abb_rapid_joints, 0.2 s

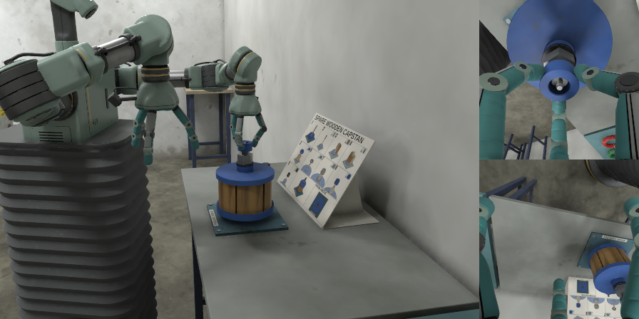R joints 115 63 -90 119 -116 131 100, 384 -320 327, 0 0 -100, 0 100 0, 142, tips 0 -82 147, 71 41 147, -71 41 147. L joints 90 13 -74 81 136 -133 -47, 536 31 245, 0 0 -100, 96 29 -1, 37, tips 0 27 145, 23 -13 146, -23 -13 146. Torso joints 381. Base. Camera 678 -1242 599, -12 95 -30, 99 12 0
T_ROB_R: MoveAbsJ [115.4,63.3,-90.0,118.5,-116.5,131.1,100.2], vmax, fine, tool0;
T_ROB_R: g_MoveTo 142.1;
T_ROB_R: Set_thumb [0.0,-81.8,146.7];
T_ROB_R: Set_index [70.7,40.8,146.7];
T_ROB_R: Set_middle [-70.7,40.8,146.7];
T_ROB_L: MoveAbsJ [89.8,13.1,-74.5,81.3,136.4,-132.7,-46.6], vmax, fine, tool0;
T_ROB_L: g_MoveTo 36.7;
T_ROB_L: Set_thumb [0.0,26.5,145.5];
T_ROB_L: Set_index [22.6,-13.0,145.7];
T_ROB_L: Set_middle [-23.0,-13.3,145.6];
Set_torso [381.0];
Set_base [0.0,0.0,0.0];

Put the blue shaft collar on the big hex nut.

T_ROB_L: MoveAbsJ [89.1,13.1,-74.4,81.4,135.5,-132.5,-46.9], vmax, fine, tool0;
T_ROB_L: g_MoveTo 21.8;
T_ROB_L: Set_thumb [0.0,3.9,134.8];
T_ROB_L: Set_index [-6.5,3.6,127.8];
T_ROB_L: Set_middle [7.5,3.1,127.6];
Set_base [0.0,0.2,0.0];
